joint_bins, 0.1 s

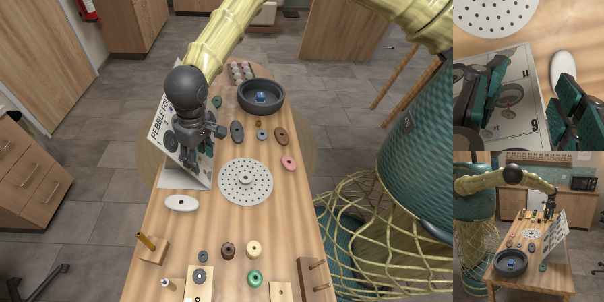R joints 108 7 66 92 109 69 -88, 693 185 981, -1 0 -100, 24 97 -1, 54. Torso joints 681. Base. Camera 504 504 1458, 20 -60 -78, -95 -33 1

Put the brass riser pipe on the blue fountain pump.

125 119 132 116 130 132 115 122 128 128 128 128
